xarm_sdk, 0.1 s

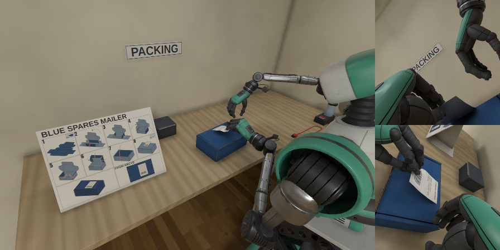R 569 -169 939, -3 -7 -100, 36 93 -8, 31, tips 15 24 124, 21 70 126, 4 70 126, -12 71 122, -27 73 109. L 507 -44 935, 87 1 -49, -49 -1 -87, 0, tips 15 -40 124, 21 -51 126, 4 -51 125, -12 -46 121, -28 -49 109. Base. Camera -2 669 1456, 66 -55 -52, -63 -78 3
right.set_servo_cartesian([568.8, -168.9, 939.0, -175.5, 0.1, 159.0])
right.set_gripper_position(274)
right.move_thumb(15.2, 24.2, 124.3)
right.move_index(21.0, 70.2, 125.6)
right.move_middle(3.8, 70.0, 125.7)
right.move_ring(-12.3, 70.6, 121.7)
right.move_little(-27.5, 72.5, 109.2)
left.set_servo_cartesian([506.8, -44.3, 935.2, -119.6, 0.0, -89.4])
left.set_gripper_position(0)
left.move_thumb(14.7, -40.1, 123.7)
left.move_index(21.0, -50.5, 125.6)
left.move_middle(4.1, -51.2, 125.1)
left.move_ring(-12.4, -46.2, 121.2)
left.move_little(-27.7, -49.0, 109.1)
base.move(0.0, 0.0, 0.0)

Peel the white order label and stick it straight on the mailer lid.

right.set_servo_cartesian([568.7, -168.9, 939.0, -175.5, 0.1, 159.0])
right.set_gripper_position(275)
right.move_thumb(15.5, 23.8, 125.0)
right.move_index(20.9, 70.6, 125.5)
right.move_middle(3.8, 69.6, 125.9)
right.move_ring(-12.4, 70.6, 121.7)
right.move_little(-27.2, 73.0, 109.3)
left.set_servo_cartesian([498.0, -44.2, 918.9, -119.7, 0.0, -89.4])
left.move_thumb(16.8, -52.1, 119.2)
left.move_index(20.4, -42.4, 122.9)
left.move_middle(4.4, -47.0, 123.2)
left.move_ring(-12.3, -46.1, 121.2)
left.move_little(-27.6, -49.4, 109.1)
